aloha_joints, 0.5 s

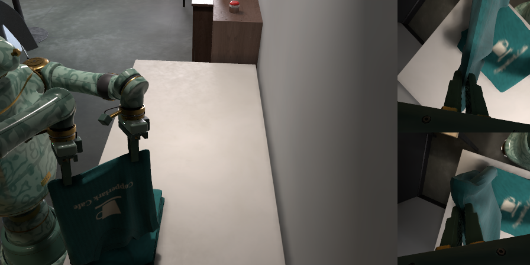R joints 137 35 -106 113 -109 128 -14, 384 -193 421, 4 -29 -96, -64 73 -25, 6. L joints 98 -7 -51 57 127 -138 -26, 527 -68 423, 4 -28 -96, -65 72 -24, 7. Torso joints 366. Base. Camera 857 -807 1168, -15 76 -64, 98 21 2
[1.706, -0.114, -0.886, 0.990, 2.222, -2.407, -0.461, 0.07, 2.400, 0.616, -1.844, 1.974, -1.899, 2.232, -0.252, 0.06, 0.366, 0.000, 0.000, 0.000]

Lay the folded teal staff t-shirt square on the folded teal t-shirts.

[1.635, -0.256, -0.732, 0.875, 1.893, -2.203, -0.919, 0.04, 2.425, 0.602, -1.893, 2.061, -1.985, 2.304, 0.010, 0.04, 0.366, 0.000, 0.000, 0.000]
